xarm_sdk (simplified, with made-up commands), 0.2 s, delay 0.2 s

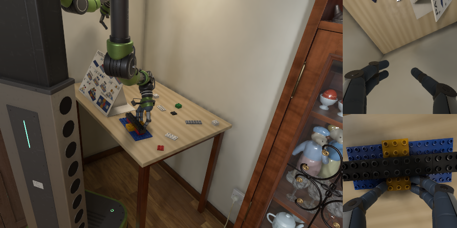R 319 -230 30, -11 12 -99, 66 75 2, 41, tips 0 -31 145, 12 27 146, -12 27 146. L 782 206 403, 37 1 -93, -35 93 -13, 44, tips 0 31 145, 12 -30 147, -12 -30 147. Base. Camera -706 -623 698, 85 20 -48, 28 -95 11
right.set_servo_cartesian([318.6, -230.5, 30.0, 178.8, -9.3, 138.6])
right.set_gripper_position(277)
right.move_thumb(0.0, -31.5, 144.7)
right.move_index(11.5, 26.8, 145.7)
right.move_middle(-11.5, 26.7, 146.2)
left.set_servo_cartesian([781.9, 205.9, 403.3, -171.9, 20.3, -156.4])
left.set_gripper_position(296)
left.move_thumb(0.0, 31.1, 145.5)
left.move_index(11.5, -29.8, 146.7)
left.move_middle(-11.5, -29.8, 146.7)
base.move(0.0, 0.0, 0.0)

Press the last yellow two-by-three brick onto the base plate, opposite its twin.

right.set_servo_cartesian([316.3, -229.8, 16.9, 178.6, -7.1, 138.6])
right.set_gripper_position(179)
right.move_thumb(0.0, -4.4, 135.7)
right.move_index(11.5, 6.9, 139.7)
right.move_middle(-11.5, 5.8, 140.1)
left.set_servo_cartesian([782.0, 205.9, 403.2, -171.9, 20.3, -156.4])
left.set_gripper_position(298)
left.move_thumb(0.0, 31.4, 145.5)
left.move_index(11.5, -30.2, 146.8)
left.move_middle(-11.5, -30.2, 146.8)
base.move(-0.1, 0.0, 0.0)
